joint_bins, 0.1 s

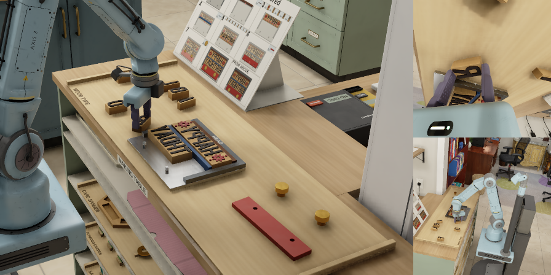R joints -23 13 -14 128 -7 45 46, 415 69 33, 1 0 -100, 78 63 0, 50. Torso joints 396. Camera -199 -1320 860, 43 75 -51, 88 -48 3

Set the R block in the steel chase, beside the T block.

127 125 128 126 125 133 128 142 128
